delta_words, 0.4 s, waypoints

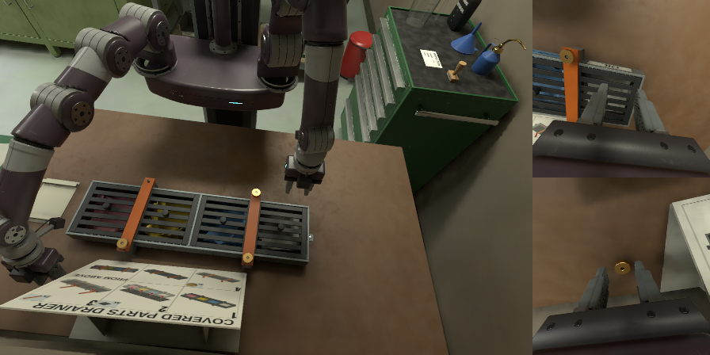R -491 769 141, -2 97 -25, 100 0 -9, 42. L 142 656 376, 0 100 0, 100 0 -8, 42. Base. Camera 812, 7 85 53, 100 -8 0

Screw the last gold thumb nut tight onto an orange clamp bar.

R down 2 near 2 tipaway 0 L right 0 B500500500
